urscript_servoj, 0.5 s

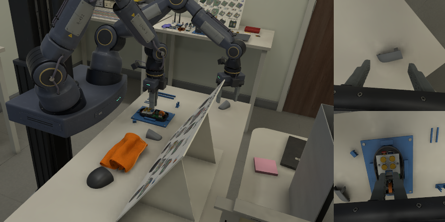R joints -49 46 -10 109 -13 39 53, 344 45 859, 1 -1 -100, 1 100 -1, 13. L joints 5 53 0 67 -23 60 -44, 603 262 847, 1 0 -100, 77 63 1, 73. Torso joints 489. Base. Camera 725 -910 1413, -28 83 -49, 93 36 7
servoj([-0.8593, 0.7987, -0.1756, 1.9101, -0.2282, 0.6847, 0.9209]) # right
rq_move(225) # right
servoj([0.0823, 0.9204, -0.0028, 1.1644, -0.4008, 1.0524, -0.7707]) # left
rq_move(86) # left
set_torso([0.489])
set_base([0.000, 0.000, 0.0000])

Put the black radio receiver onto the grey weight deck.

servoj([-0.8599, 0.8222, -0.1815, 1.9188, -0.2381, 0.6476, 0.9233]) # right
rq_move(255) # right
servoj([0.0821, 0.9205, -0.0032, 1.1644, -0.4005, 1.0528, -0.7695]) # left
set_base([0.000, 0.000, 0.0004])
